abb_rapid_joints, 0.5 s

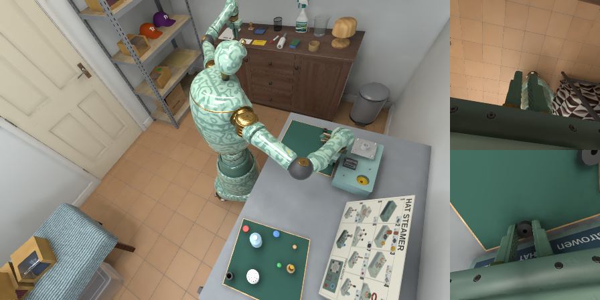R joints 88 76 -93 99 -123 93 -125, 439 -452 24, 0 -1 -100, 85 52 0, 24. L joints 89 85 -55 70 144 -154 -94, 364 659 233, -1 0 -100, 62 -78 -1, 11. Torso joints 318. Base. Camera -110 -863 1072, 4 58 -81, 92 -34 -19
T_ROB_R: MoveAbsJ [87.7,76.1,-93.3,99.4,-122.6,92.7,-125.1], vmax, fine, tool0;
T_ROB_R: g_MoveTo 23.8;
T_ROB_L: MoveAbsJ [89.4,84.8,-54.9,69.5,143.9,-153.9,-94.5], vmax, fine, tool0;
T_ROB_L: g_MoveTo 10.8;
Set_torso [318.5];
Set_base [0.0,0.0,0.0];

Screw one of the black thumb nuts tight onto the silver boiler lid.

T_ROB_R: MoveAbsJ [91.3,77.2,-92.0,100.9,-123.6,98.8,-127.6], vmax, fine, tool0;
T_ROB_R: g_MoveTo 17.8;
